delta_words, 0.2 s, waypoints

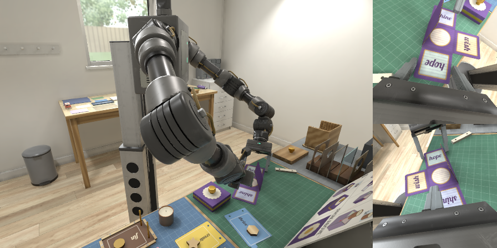R 207 474 648, 39 65 65, 86 0 -51, 0. L 308 508 786, -31 72 -63, -90 0 44, 86. Base. Camera 524, 0 35 94, 100 1 0

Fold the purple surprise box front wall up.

R left 48 down 4 away 22 tipnear 1 cw 9 tipleft 1 L down 1 tipaway 0 close 4 B500500500
